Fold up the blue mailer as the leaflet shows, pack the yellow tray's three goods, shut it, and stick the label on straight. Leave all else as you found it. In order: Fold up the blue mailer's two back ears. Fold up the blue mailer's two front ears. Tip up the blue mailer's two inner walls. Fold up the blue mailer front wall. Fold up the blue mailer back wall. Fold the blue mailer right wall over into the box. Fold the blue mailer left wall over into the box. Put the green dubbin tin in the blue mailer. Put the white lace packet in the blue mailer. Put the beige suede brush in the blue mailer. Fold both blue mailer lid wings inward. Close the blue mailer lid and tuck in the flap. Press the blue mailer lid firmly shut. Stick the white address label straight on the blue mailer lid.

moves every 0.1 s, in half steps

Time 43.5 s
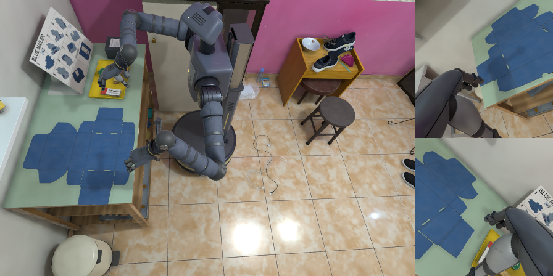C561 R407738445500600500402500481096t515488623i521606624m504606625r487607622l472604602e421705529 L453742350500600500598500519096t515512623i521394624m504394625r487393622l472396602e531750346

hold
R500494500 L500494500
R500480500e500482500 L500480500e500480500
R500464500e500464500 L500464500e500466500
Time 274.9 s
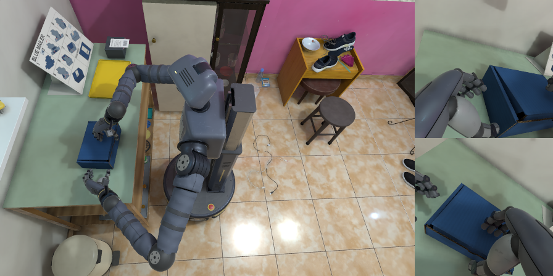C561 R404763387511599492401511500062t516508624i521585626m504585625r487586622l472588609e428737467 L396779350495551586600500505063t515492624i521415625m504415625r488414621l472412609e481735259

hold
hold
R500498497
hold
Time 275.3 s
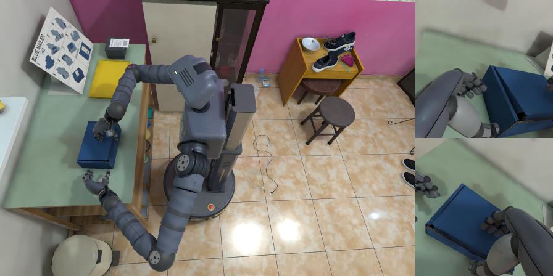C561 R404762386511599492401511500062t516508624i521585626m504585625r487586622l472588609e428737467 L396779350495551586600500505063t515492624i521415625m504415625r488414621l472412609e481735259

hold
R500500500
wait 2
R503512500500500497500
R503524500499502493500
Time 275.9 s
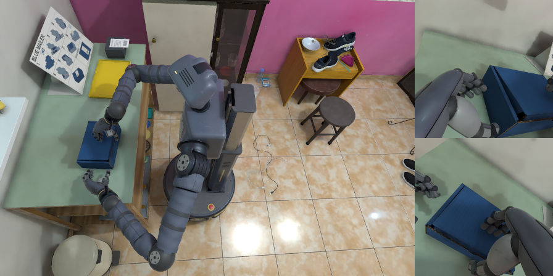C561 R404763386512599492401512500062t516508624i521585626m504585625r487586622l472588609e428738467 L396779350495551586600500505063t515492624i521415625m504415625r488414621l472412609e481735259

R503524500499502493500
R503518500501500494500
R503514500501500494500
R502512499
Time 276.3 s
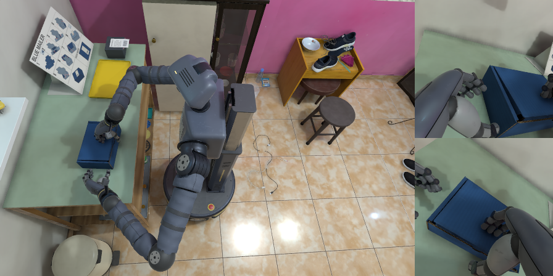C561 R405767386516598492401516501062t516508624i521585626m504586625r487586622l472588609e428740467 L396779350495551586600500505063t515492624i521415625m504415625r488414621l472412609e481735259

R500508500
R500504500499500498500m500500501
hold
hold
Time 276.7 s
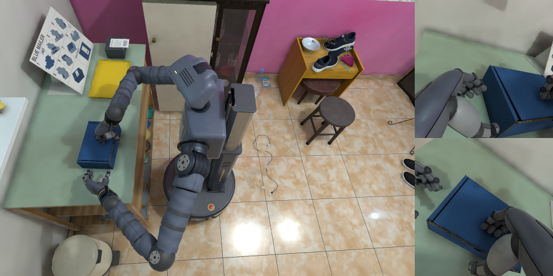C561 R405768386517598491401517501062t516508624i521585626m504585625r487586622l472588609e429740467 L396779350495551586600500505063t515492624i521415625m504415625r488414621l472412609e481735259

hold
R500504500500500497500
R500508500499500496500
R500510500499500496500
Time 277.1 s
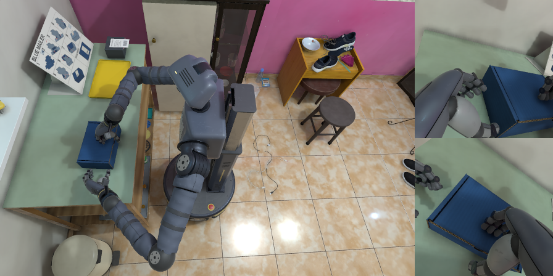C561 R405769386519598491402519501062t516508624i521585626m504585625r487586622l472588609e429741467 L396779350495551586600500505063t515492624i521415625m504415625r488414621l472412609e481735259

R500510500501500494500
hold
Rm500501501
hold
hold
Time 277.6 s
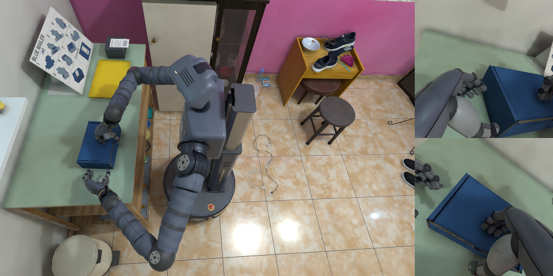C561 R405769386520598492402520501062t516508624i521585626m504585625r487586622l472588609e429741467 L396779350495551586600500505063t515492624i521415625m504415625r488414621l472412609e481735259

R502470509t499501500i500499500m500500501r500499500l500499500e492468512 L500472500
R502438522500500500500t499505500i500496500m500496501r500496500l500496500e485428527 L500442500
R499440547501500507500i500495500m500495500r500495500l500495500e498436550 L501430502
R498468575503500510500t500509500i500492500m500491499r500492500l500492500e518470568 L500432503500502503500t500499500r500501500l500501500
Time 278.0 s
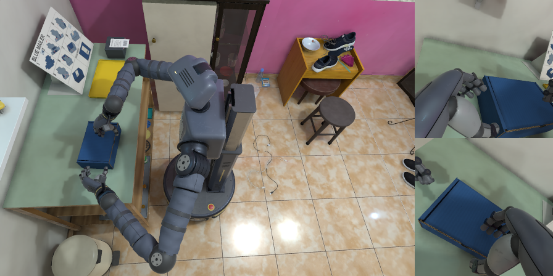C561 R405760393517598492401517501053t515513624i521581626m504581626r487582622l473583609e427731473 L396767349495551586600500505063t515492624i521415625m504415625r488414621l472412609e482732257

R497490597504500512500t500509500i500495500m500494499l500495500e534492585 L498442504498506504500
R496504605504500515500i500492500m500491500r500492500l500493500e549498597 L495454507494510505500t500498500i500501500l500502500
R498508606504500515500t500504500m500495500 L492468509491516507500t500494500i500503500m500501500r500501500l500501500
R499508608506500513500t500503500i500494500m500495500r500495500l500496500 L492478512489520511500t500497500m500503500r500502500l500502500
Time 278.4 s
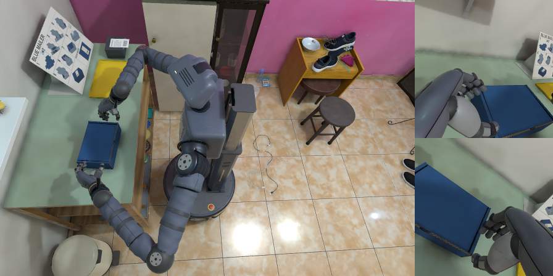C561 R403760416506600495400506502037t515521624i521572626m504572625r487573622l473575609e437730493 L395758351500555584600505496058t515489624i521417625m504415625r488415621l473414609e480729257

R497508609505500516500t500503500i500495500m500495500r500495500l500496500 L488486514487524516500t500495500m500502500
R498508606505500516500t500504500l500496500 L487492516485528517500t500499500i500502500m500503500r500503500l500502500
R499506608505500516500t500501500i500499500m500499500r500497500 L487494516484530518500t500497500i500502500m500500501
R499506608505500516500t501507499i500496499m500499499l500498500 L487496516482528516500t500493500i500505500m500502500r500503500l500502500
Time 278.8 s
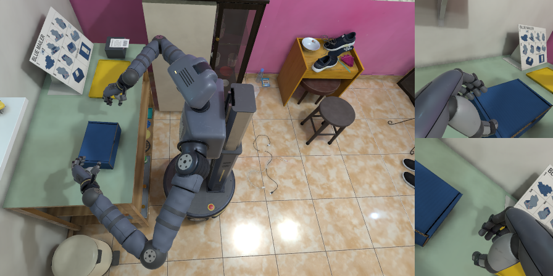C561 R402762440494600499400494501030t515524624i521569626m504568625r487569622l473571609e457729513 L392757354510565576595516474053t515486624i521419625m504417625r488418621l473416609e474732260

R500506607506500513500t500502500i500499500m500499500 L488496514482528516500t500498500i500501500m500501500
R500504607506500513500t500504499i500497499 L488496514484528518500t500494500i500504500m500503500r500503500l500503500
R502504608505500516500t500499500i500501500 L487498516484528518500t500501500i500501500m500501500r500502500
R502504608504502518500 L488496517482528516500i500502500m500504500r500503500l500503500
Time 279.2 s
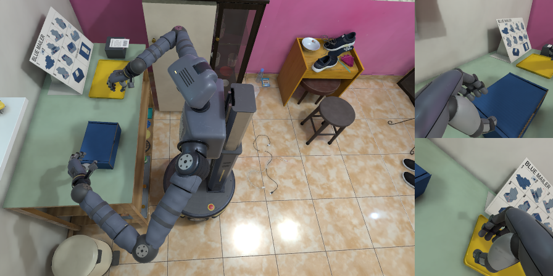C561 R402763464482598503402482501025t515527624i521566625m504567625r487568622l473571609e481722526 L390757357516575564585523452046t515482624i521422625m504420625r488421621l473419609e466735265

R502504608505502516500m500501500 L490496516482528516500
R502504608505500516500 L490496516484528518500t500499500i500502500m500504500r500502500l500502500
R503504607505500516500 L488496517484528518500t500497500m500499500
R503504607504500515500e580456501 L488496517482528516500t501491499i500505500m500501500r500502500l500502500
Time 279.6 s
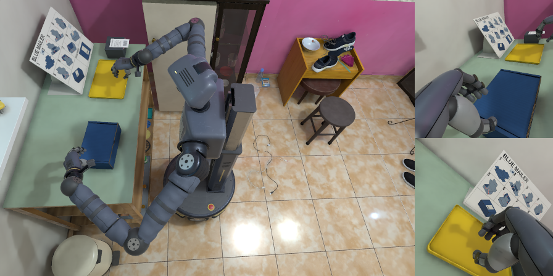C561 R402764488470595507405470501026t515526624i521567625m504568625r487568622l473571609e503711530 L388756360518585550569526432043t515481624i521424625m504423625r488423621l473421609e458736271

R503504607504500515500e572466497 L490496516482528516500t500498500i500502500m500501500r500502500
R504502609504500518500 L490496516482528516500t500492499i500505499m500505499r500503500l500503500
R506504607505500516500 L490498516484530515500t500502500i500501500m500501500e464486529
R506504607505500516500 L490498516485530517500t500495500i500504500m500501500r500503500l500503500
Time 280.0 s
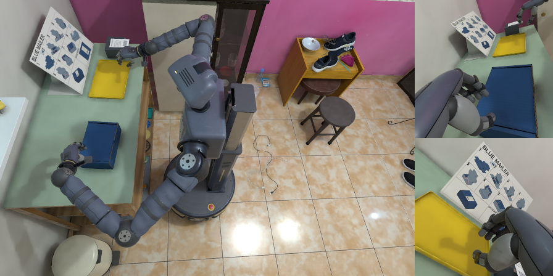C561 R402764512459591510409459499026t515526624i521567625m504568625r487568622l473571609e516705528 L385756363516592535549523416034t515476624i521428625m504426625r488426621l473424609e449734277

R506502607505500516500 L488496517484528518500t500502501i500500501m500502501
R508502606505500516500 L491496517482528516500t500497500i500501500m500501500r500503500l500503500
R508502606505500516500 L491496517482528516500t500490498i500505499m500504499
R509502608504502518500 L491498517484528518500t499500500i500501500m500501500r500502500l499503500
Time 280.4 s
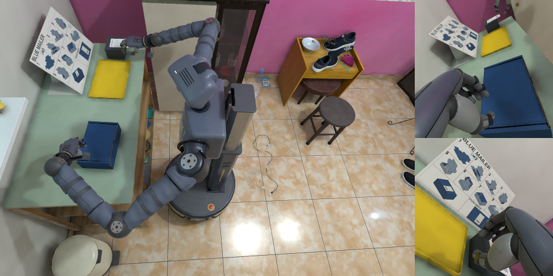C561 R404764536448584513415448497026t515526624i521567625m504568625r487568622l473571609e523708527 L383755366509598520526516405025t515470623i521432625m504428625r488429621l473427609e442731284

R510504607505502516500 L491498517484528518500t500497500i500503500m500502500
R512504605505500516500 L492498516482528516500t500504501i500500501m500502500r500503500l500502500
R510502607505500516500 L491496515482528516500t500499500i500501500m500501500
R510500599504500515500 L491498515484526515500t501493499i500504499m500502500l500501500
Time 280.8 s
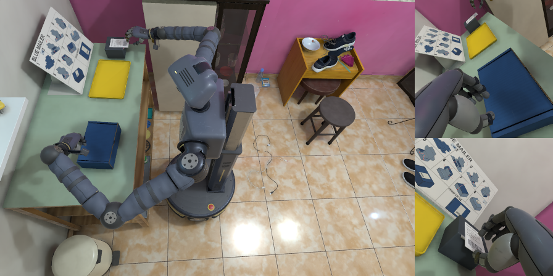C561 R406765559438577516422438496026t515526624i521567625m504568625r487568622l473571609e525720527 L380755369499600506504506400026t515472624i521433625m504430625r488432621l473430609e436728291

R507498561503500510500 L495498509492516509500t500501500i500501499m500499500
R503498520 Li500499500m500503500
hold
L502500499500500500500t500503501
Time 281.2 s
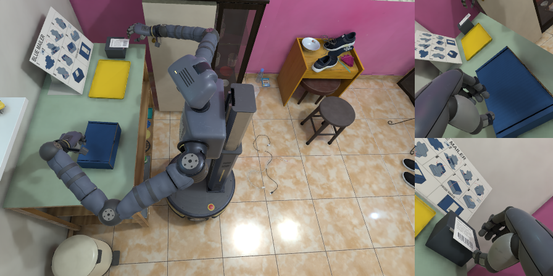C561 R406765564436575517424436495026t515526624i521567625m504568625r487568622l473571609e524723527 L380755370497600503499503400025t515472624i521433625m504432625r488433621l472430609e434727294

R497504500t500499500i500501500r500498500l500498500
R486530498t500503500i500499500m500499500
R473550495500502500500t500502500i500498500m500497500r500498500l500498500 L500500500
R468542495t500503500i500499500m500499500
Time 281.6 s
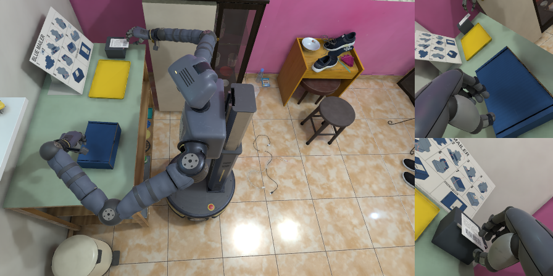C561 R403771564436575517424436495024t515528624i521567625m504567625r487566622l473569609e521726527 L380755370497600503499503400026t515474625i521433625m504433625r488433621l472430609e434727294

R469524496t500501500i500498500m500498500r500499500l500499500
R470512498t500502500i500499500l500499500
R473504498t500506498i500497499m500497499e468480508
R483500498t500501500i501500500m500499500e479474506
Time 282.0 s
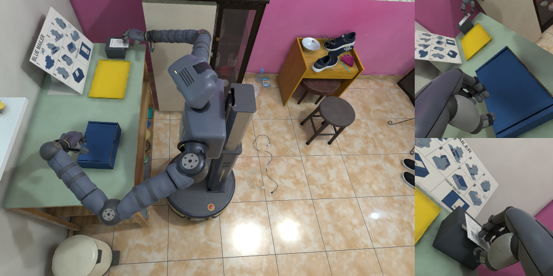C561 R396774564436575517423436496017t516532623i521564625m504565625r487565622l473568609e514727528 L380755370497600503499503400026t515474625i521433625m504433625r488433621l472430609e434727294

Rt500504499i500498499m500498499
R500500500t500507498i500496499m500498499
R501500502t500498501i500501501m500500501r500496500l500495500
Rt500500501i500500501m500499500r500495500
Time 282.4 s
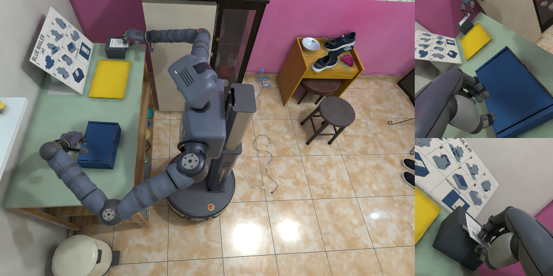C561 R396774564436575517423436496014t515534623i521563625m504564625r487563622l473565609e512725529 L380755370497600503499503400026t515474625i521433625m504433625r488433621l472430609e434727294

Rt499498502i500499501m500496501r500495500l500495500
Rt500501501i500496500m500495500r500495500l500495500
Rt500503500i500496500m500496500r500495500l500495500
Rt500504500i500496500m500495500r500495500l500494500
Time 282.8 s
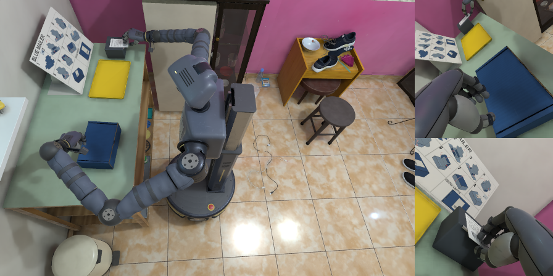C561 R396774564436575517423436496010t515534624i521560625m504559625r487557622l473559609e512725529 L380755370497600503499503400026t515474625i521433625m504433625r488433621l472430609e434727294

Rt500504500m500495500r500494500l500494500
Rt500505500i500501500m500500499r500495500l500495500
Rt500504499i500498500m500498499r500498500l500499500
Rt501508497i500496498m500497498
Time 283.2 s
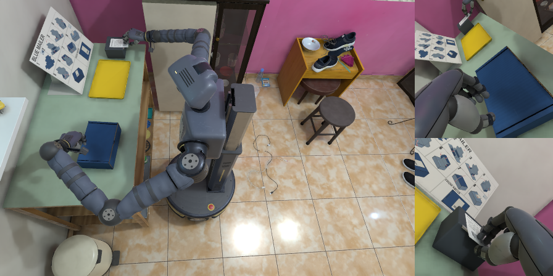C561 R396774564436575517424436496008t515536625i521560626m504558625r487552622l473554610e512725529 L380755370497600503499503400026t515474625i521433625m504433625r488433621l472430609e434727294

hold
Ri500496499m500497499
hold
hold
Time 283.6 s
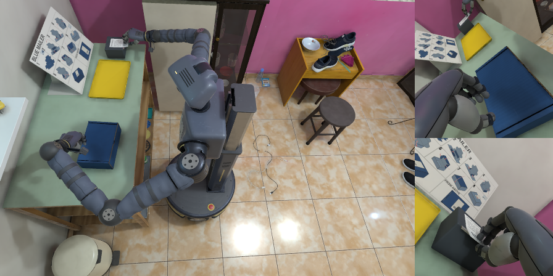C561 R396774564436575517424435496005t515538623i521558625m504558625r487553622l473555610e512725529 L380755370497600503499503400026t515474625i521433625m504433625r488433621l472430609e434727294

R500500500
R500496500t501506498i500496498
R499492498t501507498i500495498m500497499
R497490500t501507498i500494498
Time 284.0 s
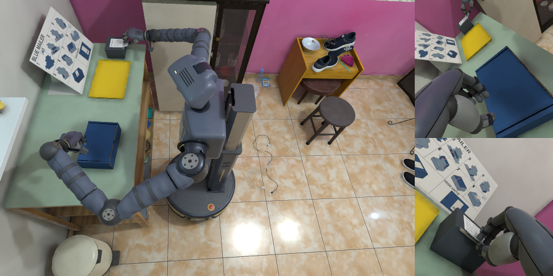C561 R396772564436575517424436496000t515541623i521557625m504556625r487553622l473555610e513725529 L380755370497600503499503400026t515474625i521433625m504433625r488433621l472430609e434727294

R497492500t501507498m500497499
R497494500i499495498l500499500
R499496498t501503499i499496499r500497499
hold
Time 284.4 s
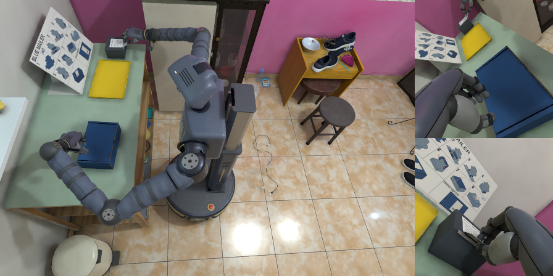C561 R395771563436575517423436496000t515541623i521556624m504555625r487552622l473554610e513724529 L380755370497600503499503400026t515474625i521433625m504433625r488433621l472430609e434727294

Rt501504499
hold
hold
Rt501506498l500499500
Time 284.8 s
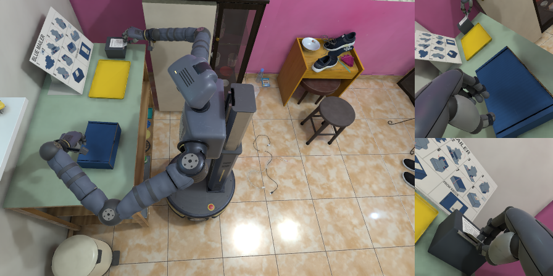C561 R395771563436575517423436496000t515541623i521555625m504554624r487551622l473554610e513724529 L380755370497600503499503400026t515474625i521433625m504433625r488433621l472430609e434727294

R501500502
hold
Ri500496499
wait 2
R496480501
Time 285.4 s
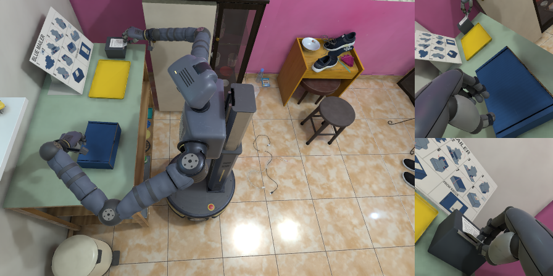C561 R395771564436575517423436496000t515541623i521555625m504554624r487551622l473553610e513724529 L380755370497600503499503400026t515474625i521433625m504433625r488433621l472430609e434727294

R490460500
R490450500 L500500500
R490444500
R489432493t500504499
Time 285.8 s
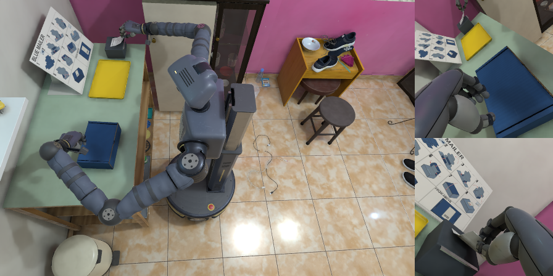C561 R393759564436575517423436496000t515542623i521554625m504554624r487550621l473553610e513719529 L380755370497600503499503400026t515474625i521433625m504433625r488433621l472430609e434727294

R492424483
R497438454500502500500
R498460423500502503500m500498500
R497476406
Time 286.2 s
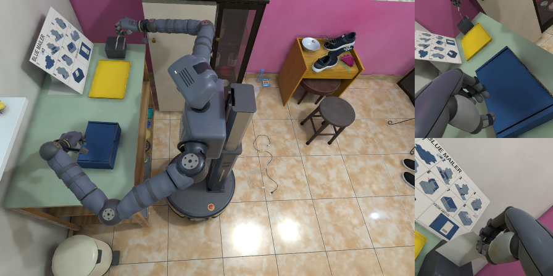C561 R392748551436574518424435496000t515542623i521554625m504554625r487550621l473553610e517713529 L380755370497600503499503400026t515474625i521433625m504433625r488433621l472430609e434727294

R496486398500500503500i500496498
R498492394500500503500t500506498i500495498m501497499
R498490394500502503500t500508497r501499500
R498492394500502503500i499494498
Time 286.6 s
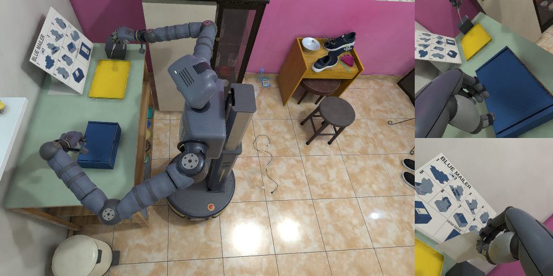C561 R392746529435573519425434497000t515543623i521554624m504554625r488550621l473553610e520712528 L380755370497600503499503400026t515474625i521433625m504433625r488433621l472430609e434727294

R498494394m500497498l500499500
R495492394500500503500
R491494395
R488494397500500503500t501508497m500497499
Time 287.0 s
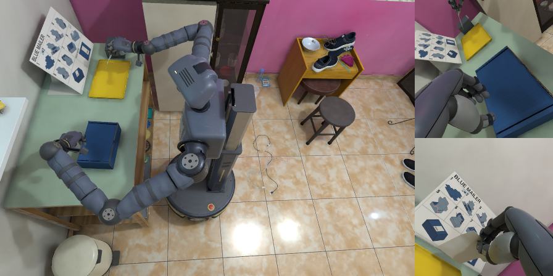C561 R390744505433572519426433498000t515543623i520554625m504554625r488549621l473552610e515713529 L380755370497600503499503400026t515474625i521433625m504433625r488433621l472430609e434727294

R483496398
R479496397500500503500
R478498395t500506498i500495498
R479498397500502503500t500504499m500498499
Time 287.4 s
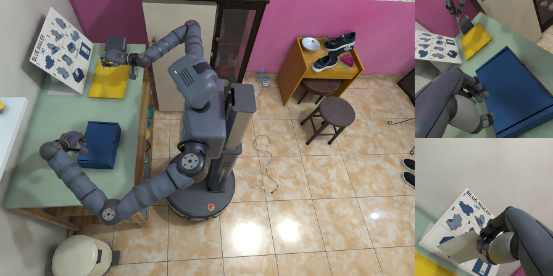C561 R386744483432571519428431498000t515542623i520554625m504554625r488549621l473552610e498714530 L380755370497600503499503400026t515474625i521433625m504433625r488433621l472430609e434727294

R479500397i500496498
R479500397t500505498
R482500397500500503500
R488502397500502503500
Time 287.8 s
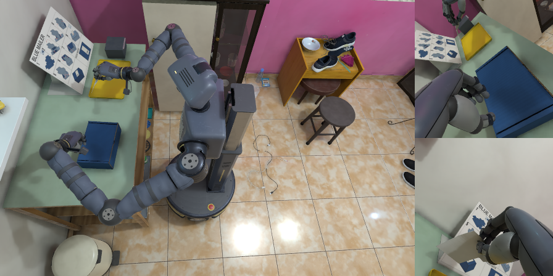C561 R382744460431570520429430499000t515542623i520554624m504554625r488549621l473552610e474718524 L380755370497600503499503400026t515474625i521433625m504433625r488433621l472430609e434727294

R495504397500502503500e390512444
R505504397
R513502398501502502500
R522504399501502502500
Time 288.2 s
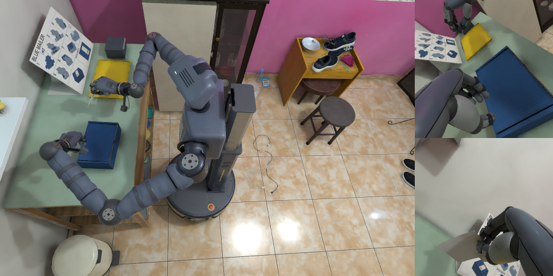C561 R384745437430569521430429500000t515542623i520554624m504554625r488549621l473552610e451722510 L380755370497600503499503400026t515474625i521433625m504433625r488433621l472430609e434727294

R525504399500502503500e415520412
R525506399500500503500e423520400
R521508397500500503500e431522394 L502500499
R512508396500502503500e439524388
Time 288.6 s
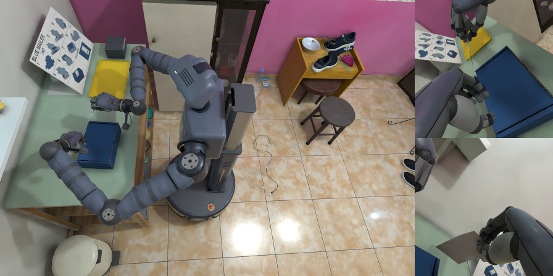C561 R388746415429567521431427501000t515542623i520554624m504554625r488549621l473552610e434727488 L380755370497600503499503400026t515474625i521433625m504433625r488433621l472430609e434727294

R506508395
R505508394501500502500e476568389
R505506399500500503500e498598394
R504506438e508570433
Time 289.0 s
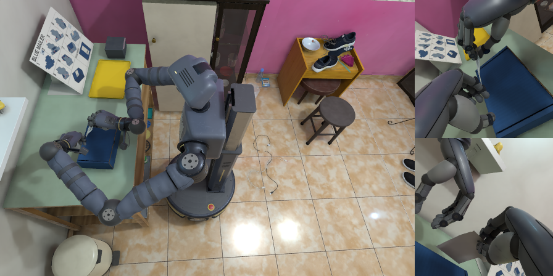C561 R390748393429567522432427501000t515542623i520554624m504554625r488549621l473552610e428740464 L380755370497600503499503400026t515474625i521433625m504433625r488433621l472430609e434727294

R501502479t500506498i500495499m500497499e504524476
Rt500505499i500496499
Rt500504499
hold
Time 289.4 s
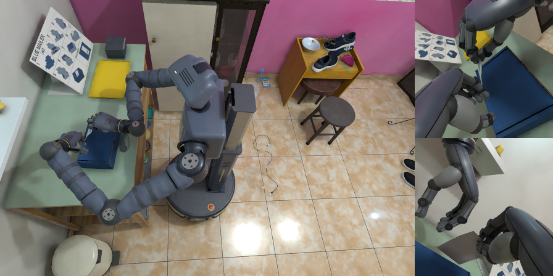C561 R390748392428566522432426501000t515542623i521554625m504553625r488549621l473552610e428743461 L380755370497600503499503400026t515474625i521433625m504433625r488433621l472430609e434727294

Rt500505499l500499500
R500500500
R498500501
hold
